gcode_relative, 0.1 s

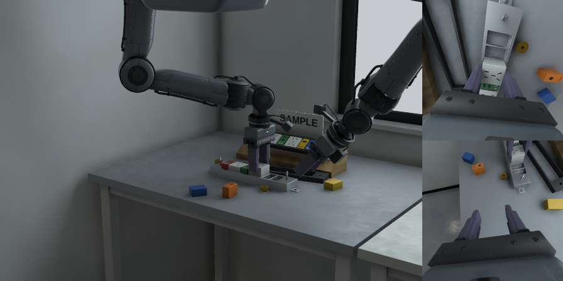R 207 -157 116, -8 66 -74, 99 12 0, 55. L 290 81 52, -1 1 -100, -99 -12 1, 44. Base. Camera -1069 -1120 611, 67 69 -26, 72 -70 -1

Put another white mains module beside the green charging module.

T2 G91 G1 X0.1 Y-0.6 Z-4.4 A0.0 B0.0 C0.0 S33.0
